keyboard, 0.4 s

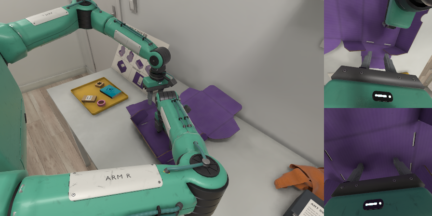R 29 646 545, 0 100 0, 51 0 -86, 92. L -22 544 678, -9 99 -5, -85 -11 -51, 37. Base. Camera 660, 1 65 76, 100 -2 0

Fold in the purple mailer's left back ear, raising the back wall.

L> d16 w9 l1 z40
